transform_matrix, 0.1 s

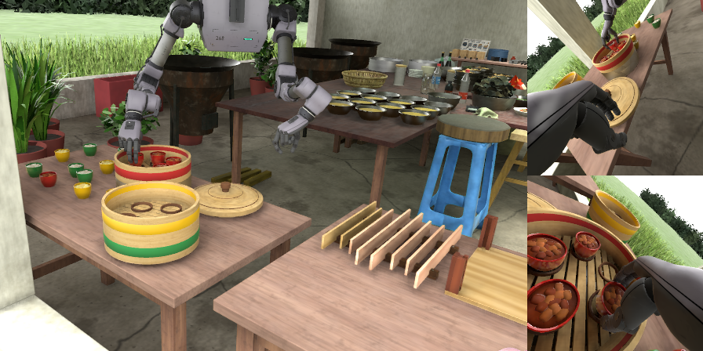R 426 -419 124, 0 0 -100, 99 -17 0, 53, tips 15 12 124, 23 80 125, 5 79 125, -12 43 56, -28 40 50. L 557 129 188, -2 0 -100, -1 100 0, 32, tips 15 -23 124, 23 -71 125, 5 -70 125, -11 -40 66, -27 -38 59. Base. Camera 2191 -337 711, -91 22 -35, 21 98 5
right matrix: 0.172 0.985 0.003 0.426 0.985 -0.172 -0.001 -0.419 -0.001 0.003 -1.000 0.124; gripper: 0.053; thumb: 0.015 0.012 0.124; index: 0.023 0.080 0.125; middle: 0.005 0.079 0.125; ring: -0.012 0.043 0.056; little: -0.028 0.040 0.050
left matrix: -1.000 -0.010 -0.020 0.557 -0.010 1.000 -0.003 0.129 0.020 -0.002 -1.000 0.188; gripper: 0.032; thumb: 0.015 -0.023 0.124; index: 0.023 -0.071 0.125; middle: 0.005 -0.070 0.125; ring: -0.011 -0.040 0.066; little: -0.027 -0.038 0.059
base: 0.000 0.000 0.000

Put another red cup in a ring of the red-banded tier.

right matrix: 0.173 0.985 0.003 0.426 0.985 -0.173 -0.001 -0.419 -0.001 0.003 -1.000 0.122; gripper: 0.038; thumb: 0.016 0.025 0.123; index: 0.023 0.072 0.125; middle: 0.005 0.073 0.124
left thumb: 0.015 -0.024 0.124; middle: 0.005 -0.071 0.125; ring: -0.012 -0.040 0.065; little: -0.027 -0.037 0.059
